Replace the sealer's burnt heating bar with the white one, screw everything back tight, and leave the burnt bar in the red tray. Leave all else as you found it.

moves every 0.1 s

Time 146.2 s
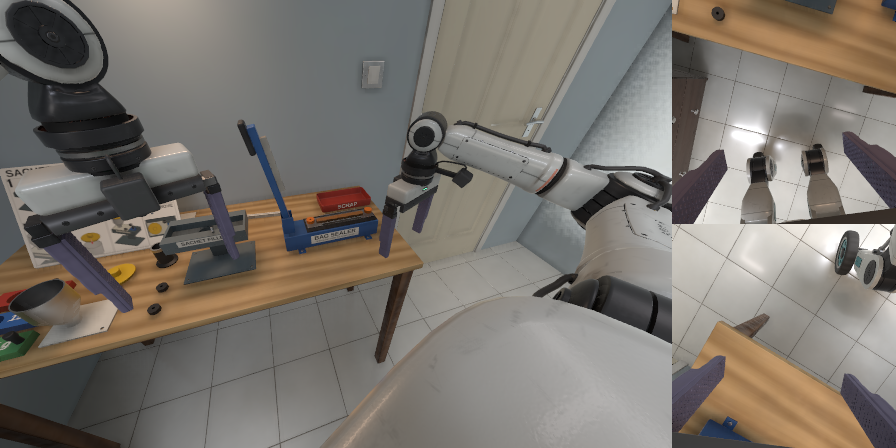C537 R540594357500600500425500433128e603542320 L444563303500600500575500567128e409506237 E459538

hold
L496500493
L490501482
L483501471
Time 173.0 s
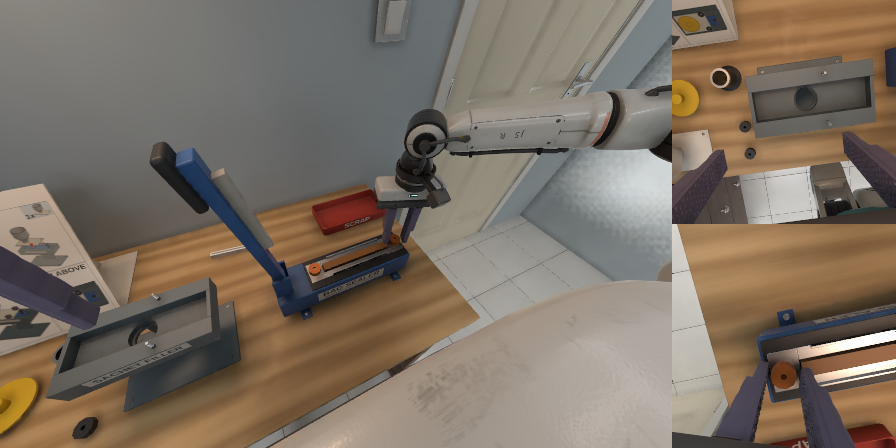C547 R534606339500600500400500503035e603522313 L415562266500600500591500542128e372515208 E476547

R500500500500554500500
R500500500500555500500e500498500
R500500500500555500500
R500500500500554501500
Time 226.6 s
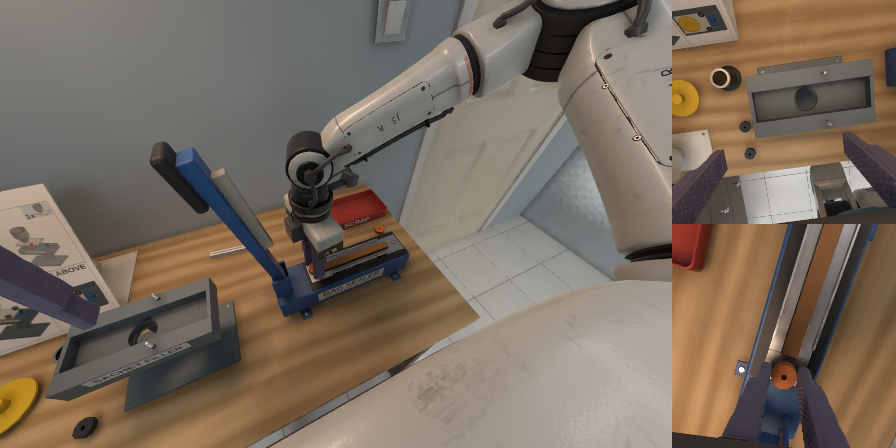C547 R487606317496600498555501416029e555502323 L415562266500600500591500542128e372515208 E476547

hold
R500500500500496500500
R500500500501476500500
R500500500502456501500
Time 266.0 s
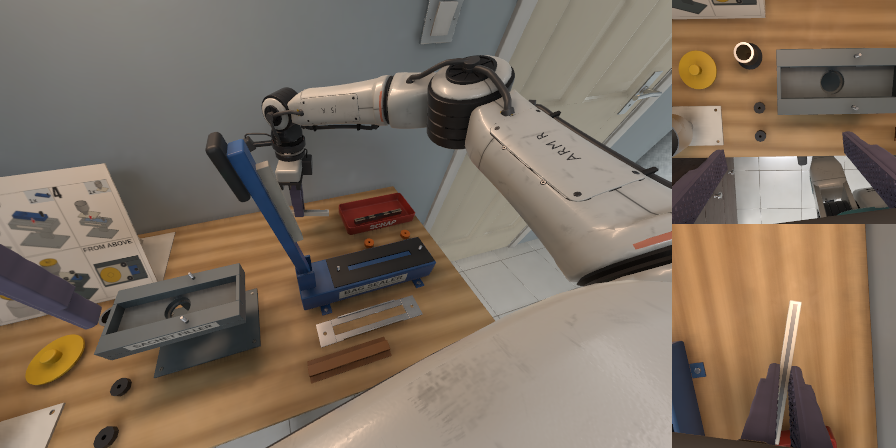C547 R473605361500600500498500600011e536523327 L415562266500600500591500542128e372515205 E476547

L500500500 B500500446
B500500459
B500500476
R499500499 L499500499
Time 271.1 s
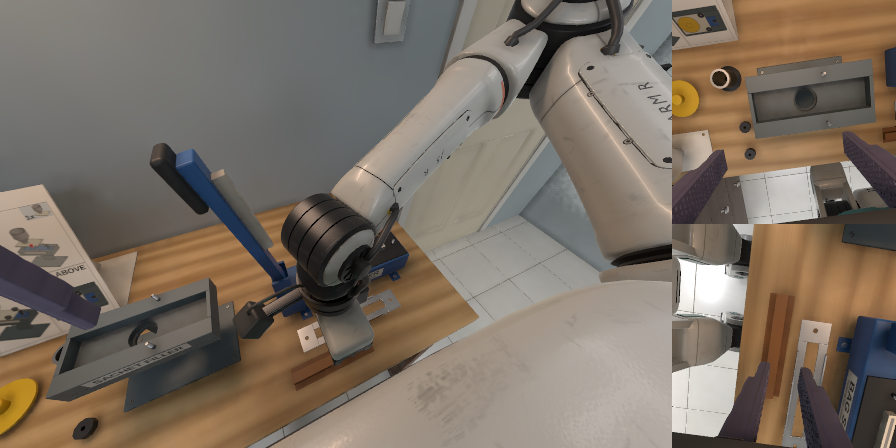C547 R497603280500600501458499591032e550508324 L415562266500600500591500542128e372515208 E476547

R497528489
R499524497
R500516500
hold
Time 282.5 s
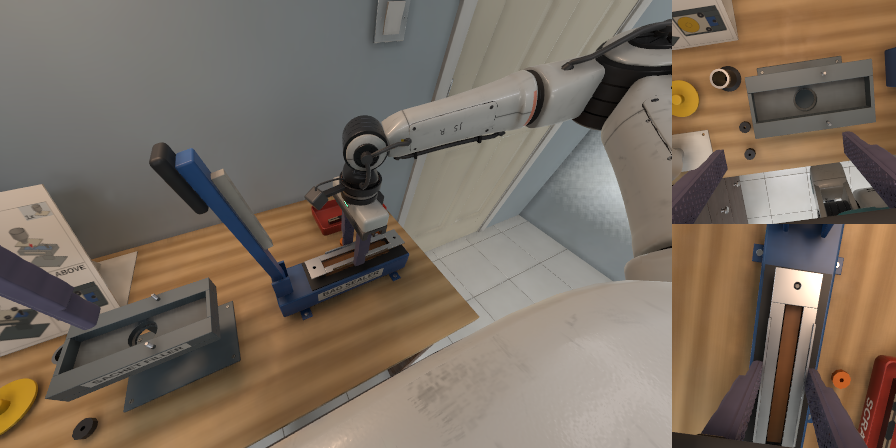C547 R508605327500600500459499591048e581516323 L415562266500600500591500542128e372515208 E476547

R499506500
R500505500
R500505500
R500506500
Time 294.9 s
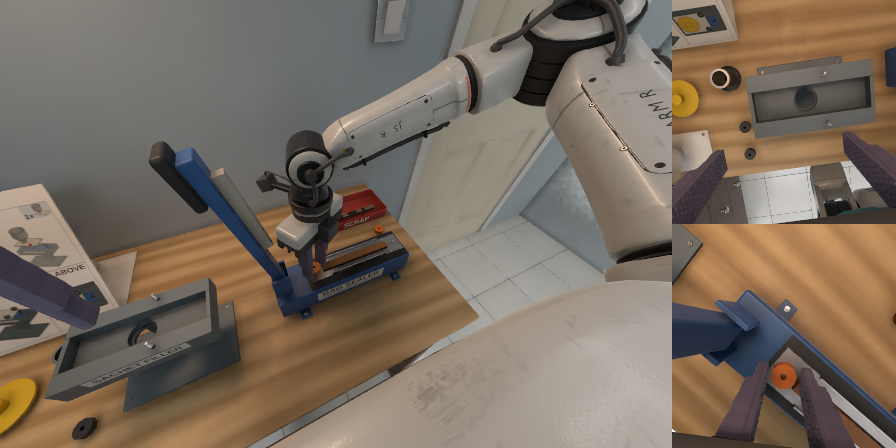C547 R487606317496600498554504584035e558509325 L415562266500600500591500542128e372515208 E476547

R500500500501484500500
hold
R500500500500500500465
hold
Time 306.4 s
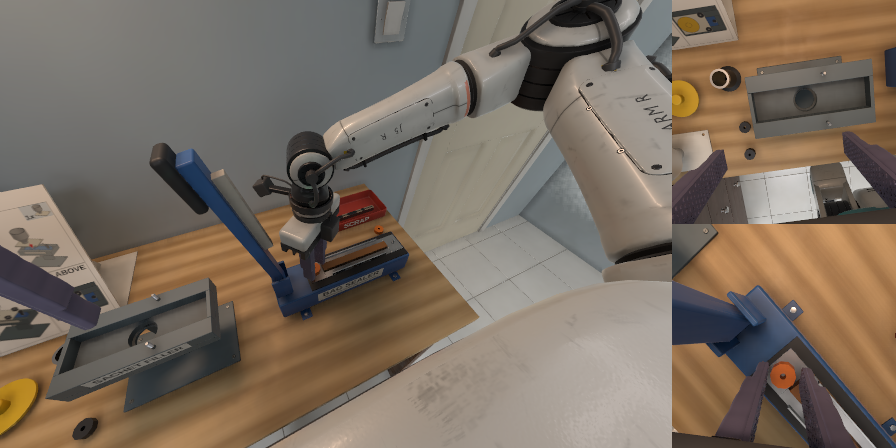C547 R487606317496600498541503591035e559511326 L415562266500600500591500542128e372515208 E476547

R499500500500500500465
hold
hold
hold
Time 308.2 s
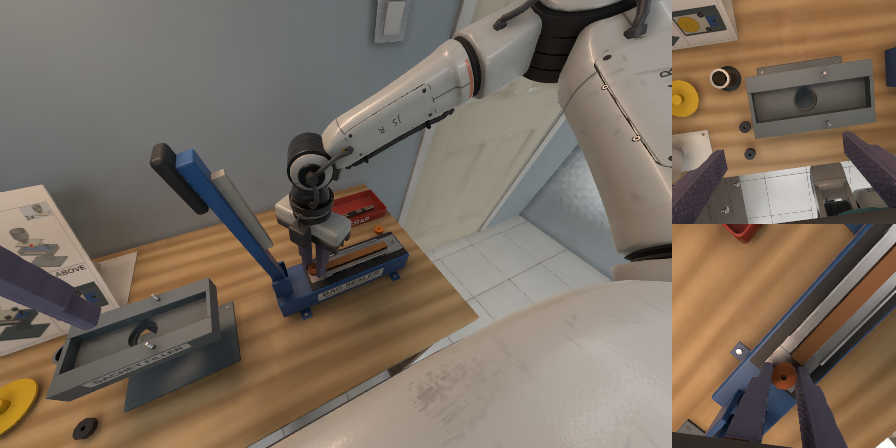C547 R486606317495600499585504447026e555502322 L415562266500600500591500542128e372515208 E476547

R500500500497555498500
R500500500497551499510e492487493
R500499500498531499509
R500499500499511499500
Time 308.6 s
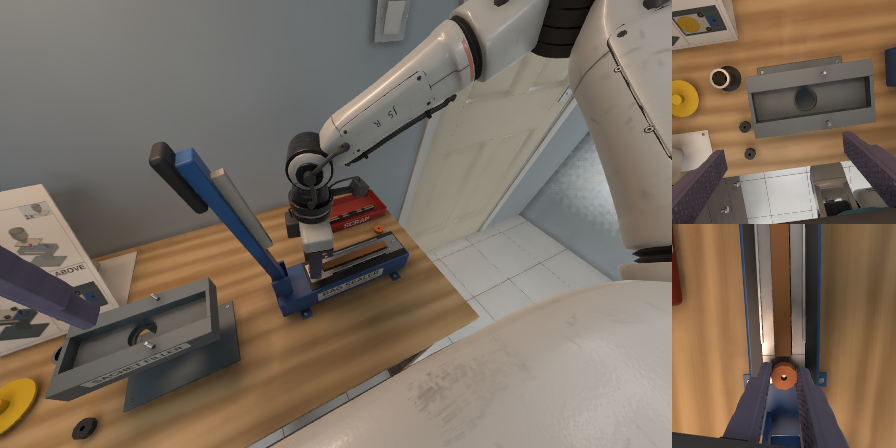C547 R486606317496600499523500403036e552496319 L415562266500600500591500542128e372515208 E476547

hold
R500500500500496500500
R500500500501476500500
R500501500501456501500
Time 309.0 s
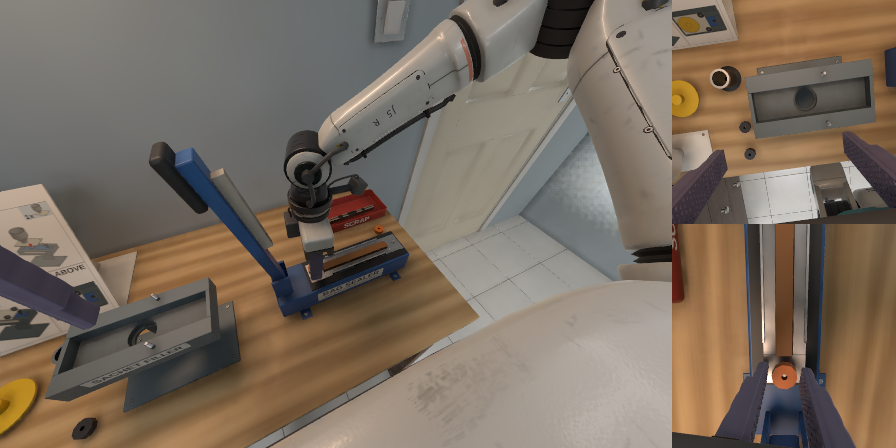C547 R486606317496600499528500404035e552497320 L415562266500600500591500542128e372515208 E476547

R500501500502447501500
R500500500502446501500
R500500499502446501500
R500500500502445501500
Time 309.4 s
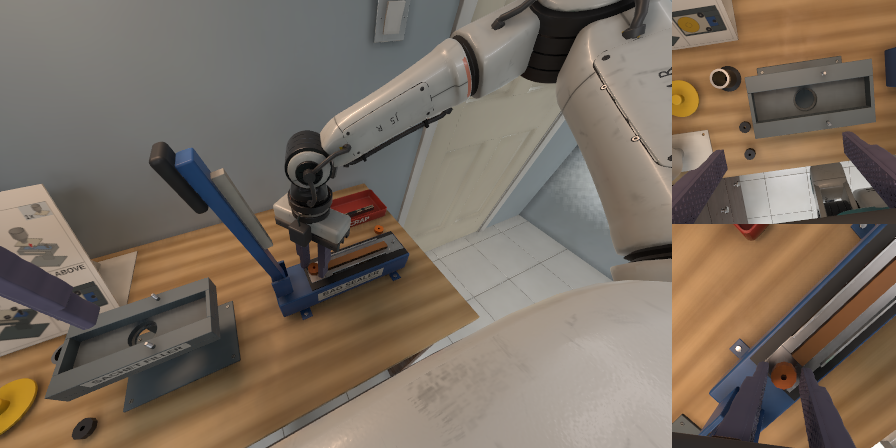C547 R486606317496600498592503462035e555503323 L415562266500600500591500542128e372515208 E476547

R500500500502445501500e504507503
R500500500503446501500
R500500500503446501500
R500500500502446501500
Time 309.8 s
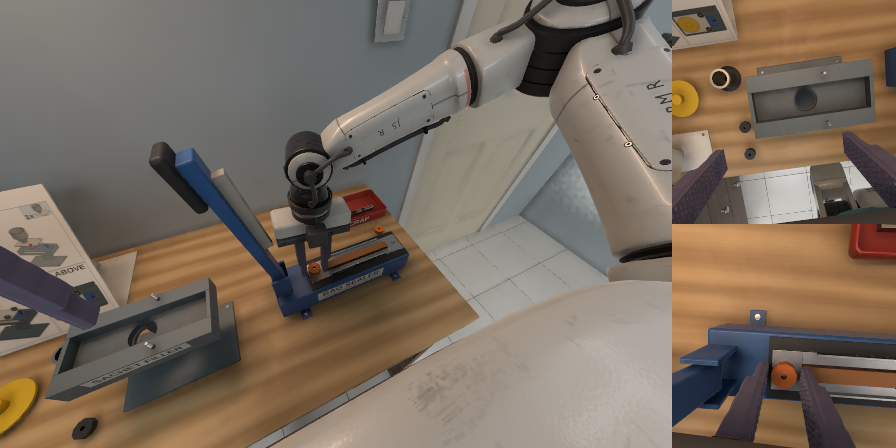C547 R487606317496600499590504543035e557507324 L415562266500600500591500542128e372515208 E476547

R500500500502446501500
R500500500502449501500e503505502
R500500500501468501500
hold
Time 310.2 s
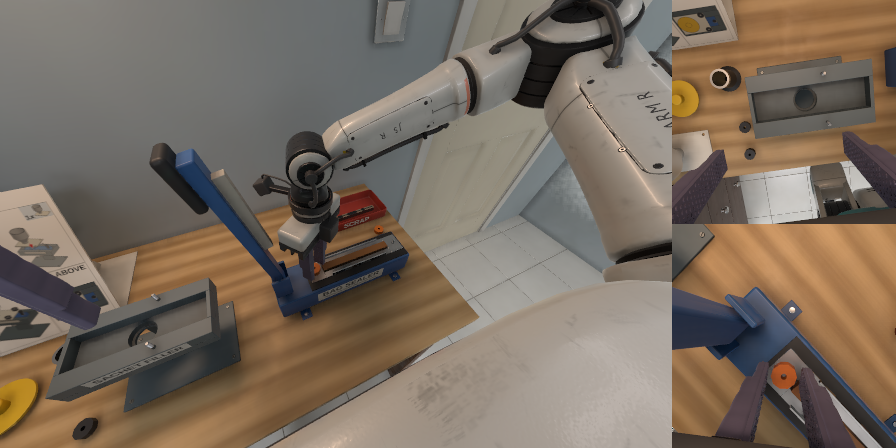C547 R487606317496600498542503591035e559510325 L415562266500600500591500542128e372515208 E476547

R500500500500499500500
R500500500500500500465
hold
hold
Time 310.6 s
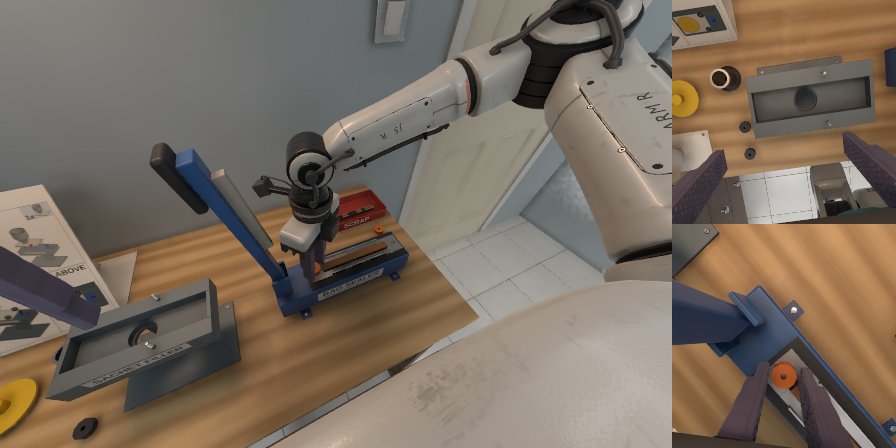C547 R487606317496600498541503591027e559510325 L415562266500600500591500542128e372515208 E476547

hold
R500500500500504500500
R500500500499523499500
R500500500498544499500
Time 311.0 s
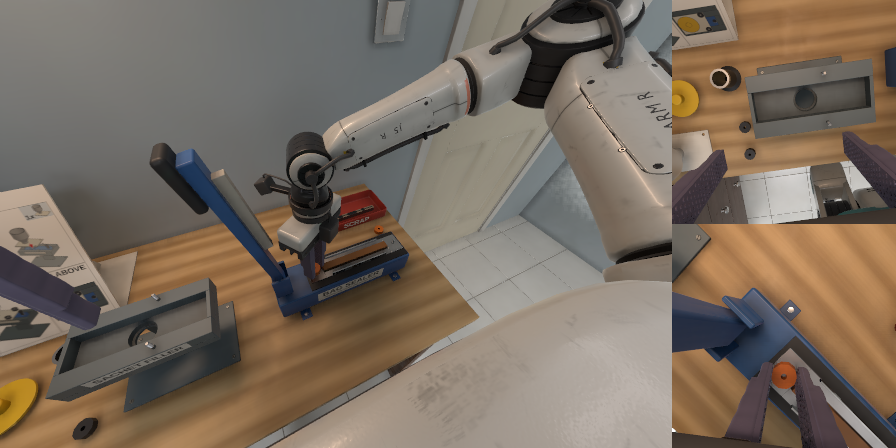C547 R486606317496600498554504584026e558510325 L415562266500600500591500542128e372515208 E476547

R500500500498553499500e497491497
R500500500498554499500
R500500500497554499500
R500500500497555499500e495489496
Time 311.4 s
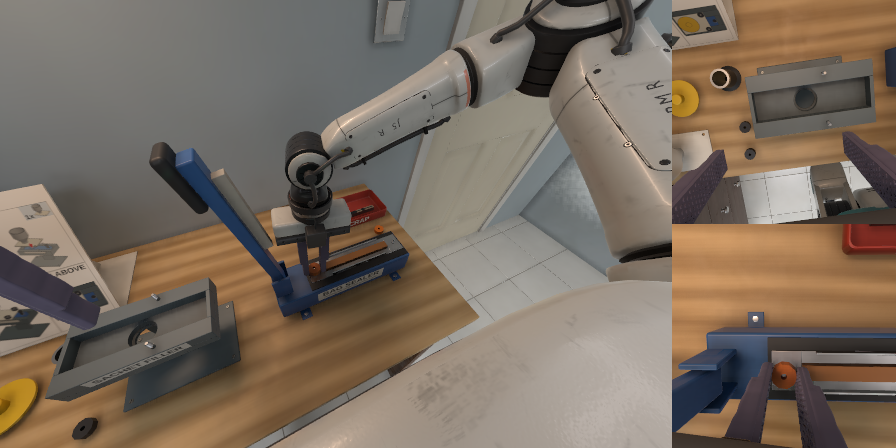C547 R486606317496600498598504518026e557506324 L415562266500600500591500542128e372515208 E476547

R500500501498555499500
R501500501498554499500
R501500501498554498500
R501500500497555498500
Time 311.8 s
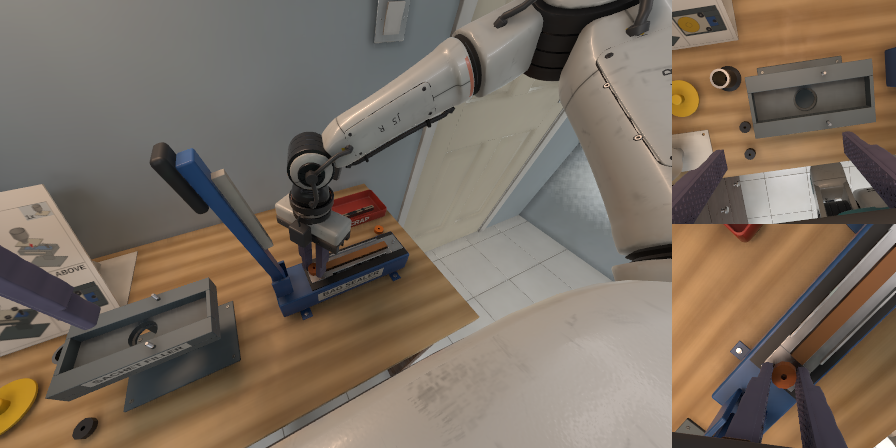C547 R486606317495600498579503439026e555502322 L415562266500600500591500542128e372515208 E476547

R501500500497555498500
R501500500497551498510e491487493
R501500500498531499509
R501500500499511499500
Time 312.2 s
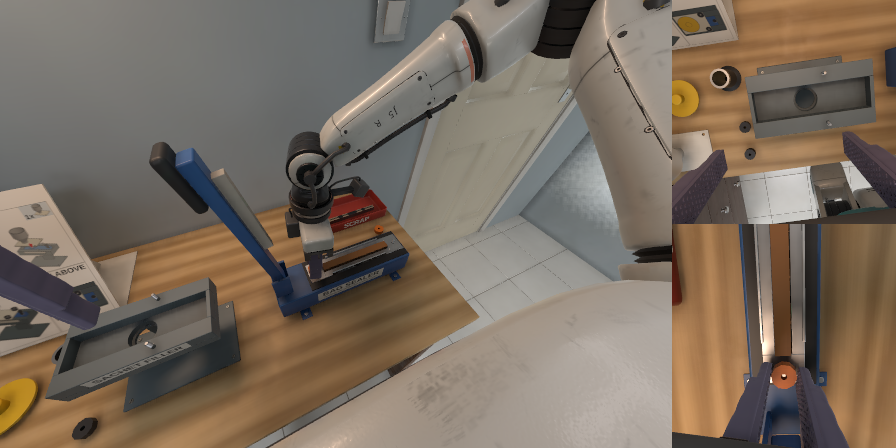C547 R487606317495600499523500403036e552497320 L415562266500600500591500542128e372515208 E476547

R500500500
R500500500500496500500
R500500500501476500500
R500500500501456500500
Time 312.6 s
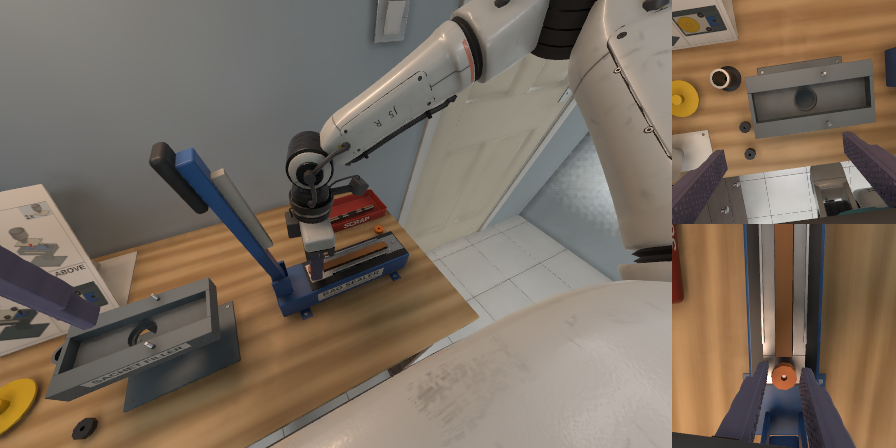C547 R487606317496600498536500407035e553498320 L415562266500600500591500542128e372515208 E476547

R500500500502447501500
R500500500502446501500
R500500500502445501500
R499500500502445501500e504508504
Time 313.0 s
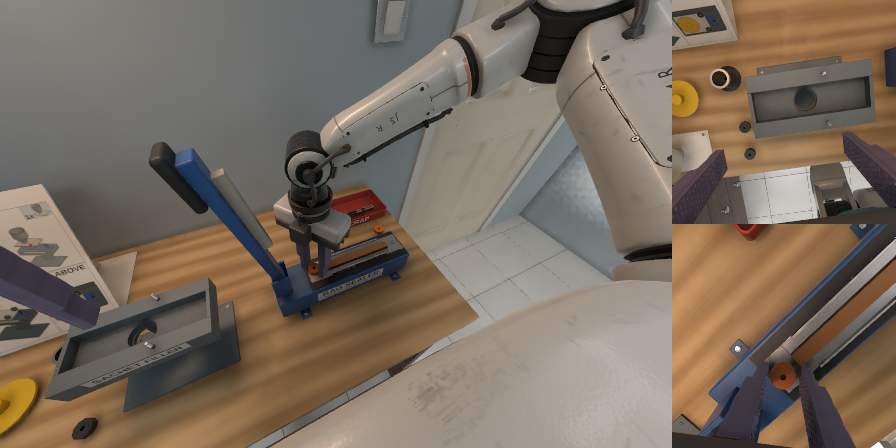C547 R487606317496600498593503462035e556504323 L415562266500600500591500542128e372515208 E476547

R500500500503446501500
R500500500503446501500
R500501500502445501500
R500500500502446501500
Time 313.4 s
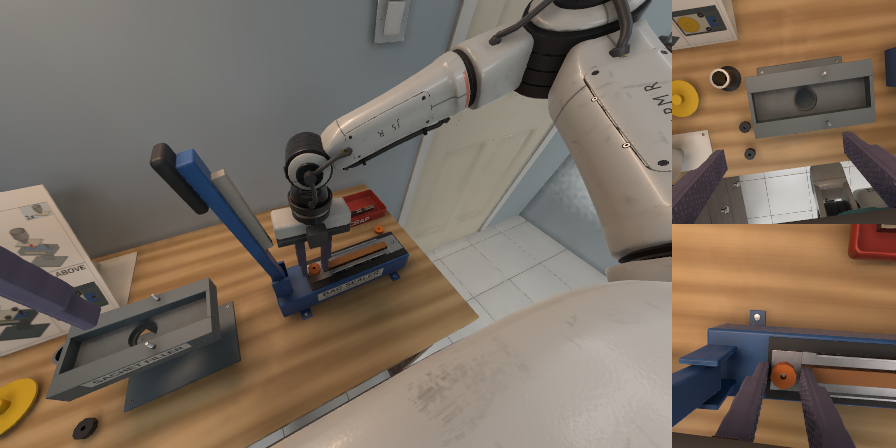C547 R487606317496600498590504543035e557508325 L415562266500600500591500542128e372515208 E476547

R500500500502446501500e504506502
R500500500502449501500
R500500500501468501500
R500500500
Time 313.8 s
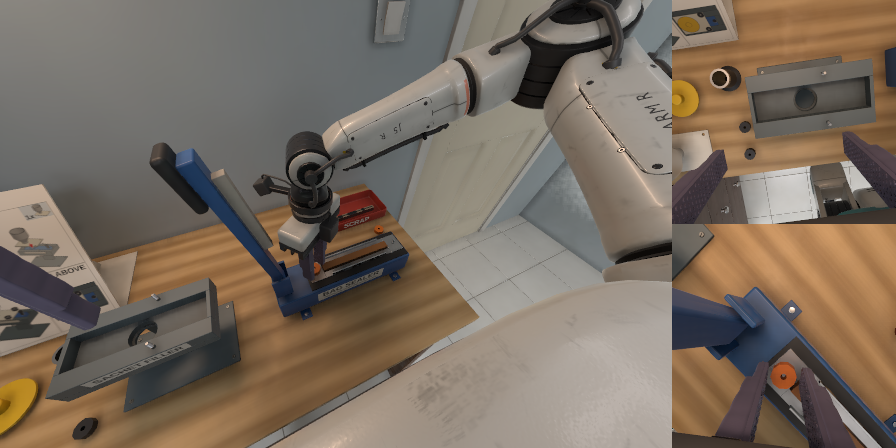C547 R487606317496600498545503589035e559510326 L415562266500600500591500542128e372515208 E476547

hold
R500500500500500500465
R500500500
hold
hold
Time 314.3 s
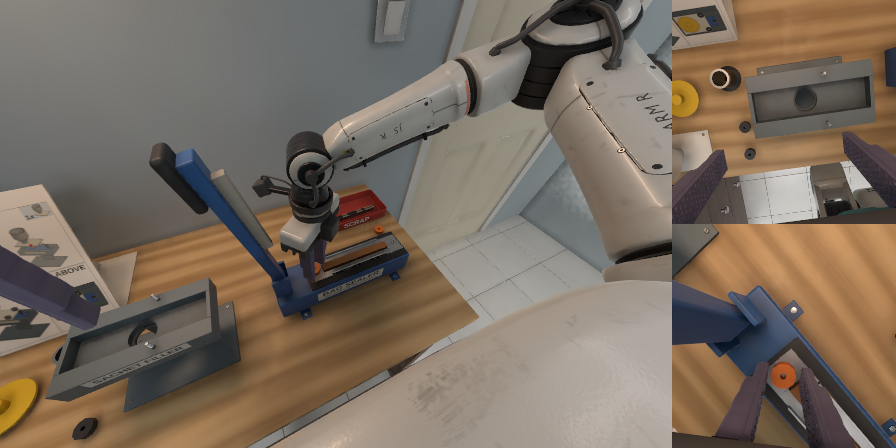C547 R487606317496600498541503591035e559511326 L415562266500600500591500542128e372515208 E476547

hold
hold
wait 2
R500500500499524499500
R500500500498547499500
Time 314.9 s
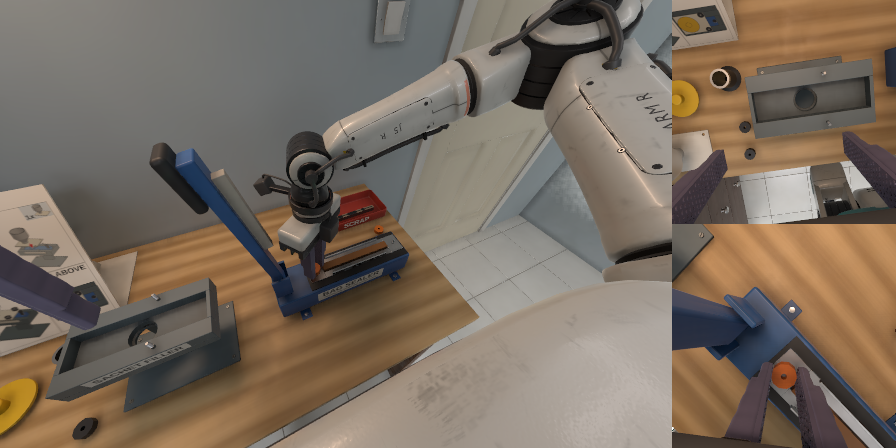C547 R486606317496600498554504584026e558510325 L415562266500600500591500542128e372515208 E476547

R500500500498554499500e496490497
R500500500498554499500
R500500500498554499500
R500500500498554499500e496490496
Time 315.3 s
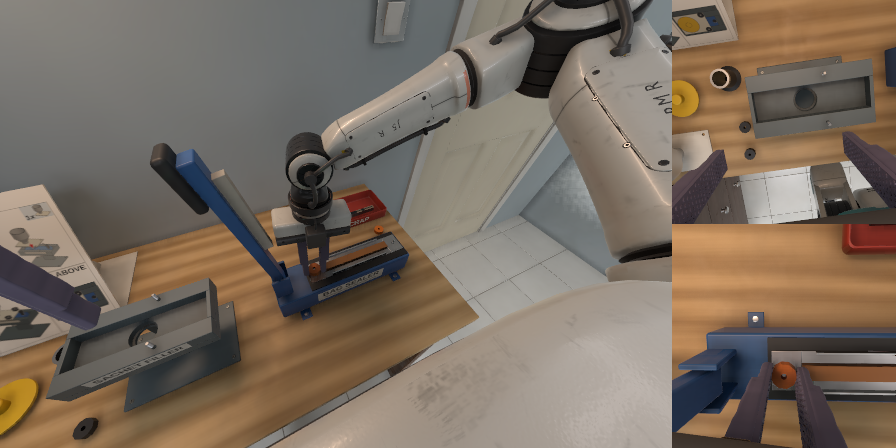C547 R486606317496600498598504517026e557507324 L415562266500600500591500542128e372515208 E476547

R500500500497555499500
R501500501497555499500
R501500500498554498500e493488495
R501500500498554498500
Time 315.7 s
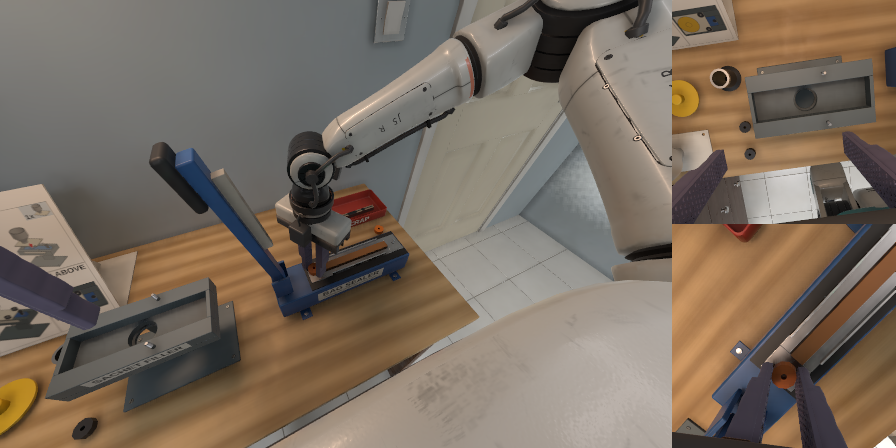C547 R486606317495600499579503439026e555502322 L415562266500600500591500542128e372515208 E476547

R501500500497555498500
R501500500497551498510e491487493
R501500500498531499509
R501500500499511499500
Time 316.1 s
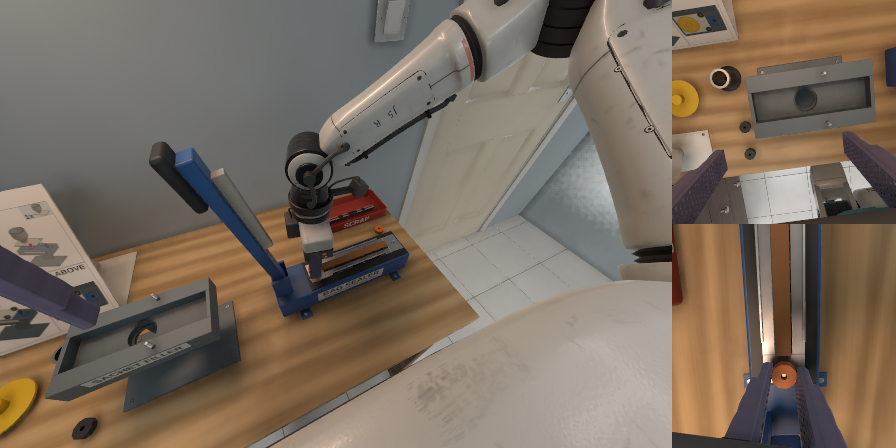C547 R487606317495600499523500403026e552496320 L415562266500600500591500542128e372515208 E476547

hold
hold
hold
R499500500499496500500
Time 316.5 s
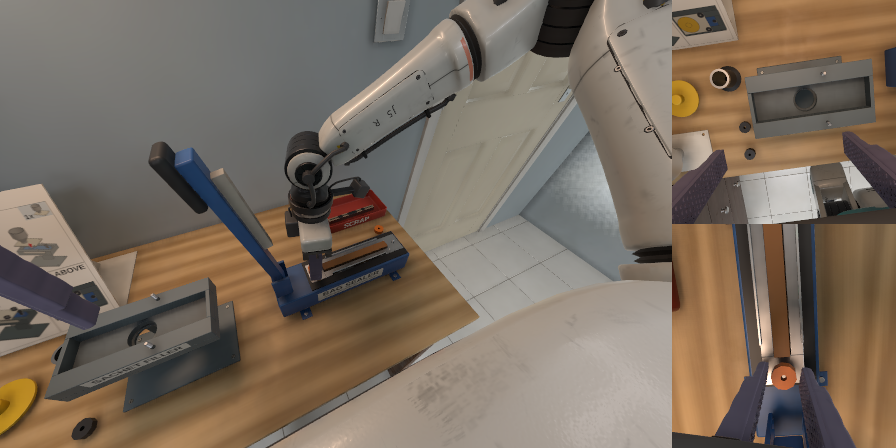C547 R487606317496600499521500402035e552496319 L415562266500600500591500542128e372515208 E476547

R499500500500477501500
R500500500502456501500
R501500500503447501500
R500500500502446501500
